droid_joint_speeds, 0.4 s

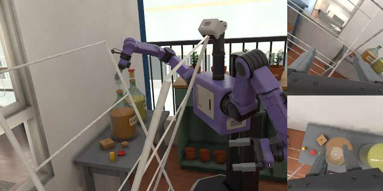R joints 152 56 55 94 71 105 9, 544 -343 404, 45 -9 -89, -20 -98 0, 39. L joints 164 25 -89 130 120 -136 90, 247 470 255, 89 -44 -12, -37 -85 39, 94. Torso joints 528. Base. Camera 713 1194 780, -20 -93 -32, -97 23 -9

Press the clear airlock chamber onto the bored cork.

[-0.02, 0.05, -0.01, 0.08, -0.02, -0.05, 0.06, 0.69, 0.00, 0.00, 0.00, 0.00, 0.00, 0.00, 0.00, 0.00, 0.000, 0.000, 0.000, 0.000]
